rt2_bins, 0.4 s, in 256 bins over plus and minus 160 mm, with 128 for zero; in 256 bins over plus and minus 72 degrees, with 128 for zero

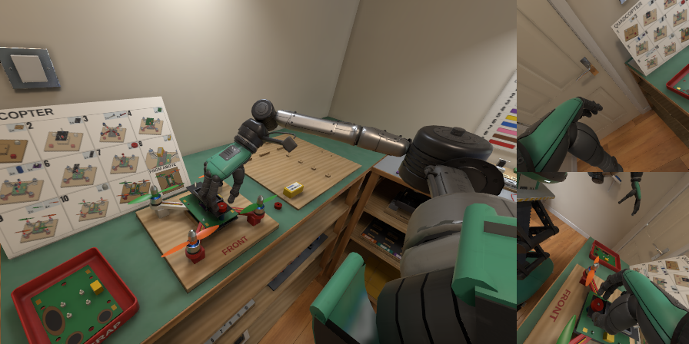R 437 -308 972, 1 7 -100, 11 99 7, 30, tips 14 24 125, 23 69 125, 6 69 125, -10 40 66, -21 39 59. L 432 286 1086, 1 0 -100, -100 1 -1, 96, tips 15 12 123, 21 -106 124, 4 -106 125, -13 -107 122, -28 -104 102. Base. Head -46 26. Camera 128 -66 1302, 56 -64 -52, -71 -70 10

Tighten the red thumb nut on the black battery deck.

0 128 129 123 129 128 171 177 128 128 128 128 128 128 128 128 128 128 128 128 128 128 128 128 128 128 128 128 128 0 128 128 128 128 128 128 128 128 128 128 128 128 128 128 128 128 128 128 128 128
